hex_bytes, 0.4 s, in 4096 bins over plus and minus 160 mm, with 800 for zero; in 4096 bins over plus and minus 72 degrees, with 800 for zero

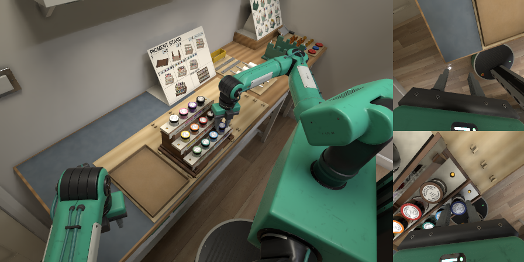R 170 721 694, 0 100 -1, 94 0 35, 37. L -177 613 211, 0 100 0, 94 0 34, 48. Camera 832, 6 74 67, 100 -8 0

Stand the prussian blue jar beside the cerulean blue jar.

804804828800800800C0F7FF800800800800800909
